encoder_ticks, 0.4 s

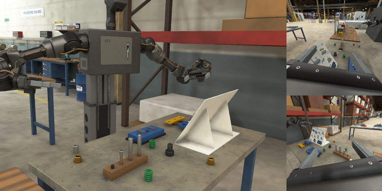R joints -34 69 32 103 -27 47 -132, 448 -462 325, 58 81 -7, 81 -56 19, 110. L joints 11 54 7 113 -53 20 -134, 512 307 326, 51 -85 -16, -85 -47 -22, 110. Torso joints 831. Camera 1494 -715 506, -81 55 -21, 55 83 4
1660,2835,2409,3221,1745,2586,543,110,2171,2657,2125,3334,1440,2276,522,110,831

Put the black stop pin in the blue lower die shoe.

1662,2836,2406,3222,1746,2584,544,110,2167,2660,2130,3335,1441,2278,523,110,831
